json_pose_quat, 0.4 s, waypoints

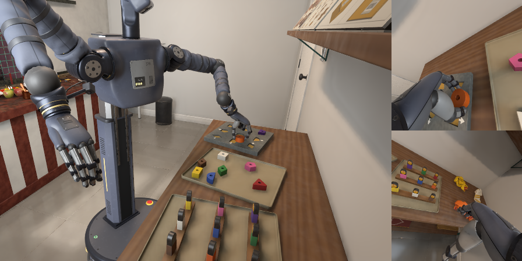R 421 -451 263, 0 0 -100, 100 0 0, 96, tips 15 -12 123, 21 106 124, 4 106 125, -13 107 122, -28 104 102. L 414 386 79, 0 -1 -100, -75 -66 0, 40, tips 15 -17 124, 24 -72 125, 7 -72 125, -10 -42 56, -22 -42 51. Base. Camera 949 -702 597, -56 73 -39, 78 62 5
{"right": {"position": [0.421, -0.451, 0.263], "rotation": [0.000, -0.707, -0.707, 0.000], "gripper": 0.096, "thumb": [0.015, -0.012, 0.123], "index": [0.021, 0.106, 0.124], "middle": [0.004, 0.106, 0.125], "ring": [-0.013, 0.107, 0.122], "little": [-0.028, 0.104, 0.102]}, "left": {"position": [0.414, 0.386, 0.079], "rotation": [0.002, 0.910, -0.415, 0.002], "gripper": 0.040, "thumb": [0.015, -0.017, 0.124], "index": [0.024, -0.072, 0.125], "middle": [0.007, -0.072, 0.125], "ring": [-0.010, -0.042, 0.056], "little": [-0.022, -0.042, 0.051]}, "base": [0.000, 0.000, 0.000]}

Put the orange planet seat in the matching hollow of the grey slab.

{"right": {"position": [0.421, -0.451, 0.262]}, "left": {"position": [0.359, 0.489, 0.069], "rotation": [0.001, 0.979, -0.204, 0.002], "gripper": 0.025, "thumb": [0.019, -0.052, 0.114], "index": [0.022, -0.052, 0.120], "middle": [0.006, -0.056, 0.120], "ring": [-0.010, -0.042, 0.057], "little": [-0.021, -0.041, 0.052]}}
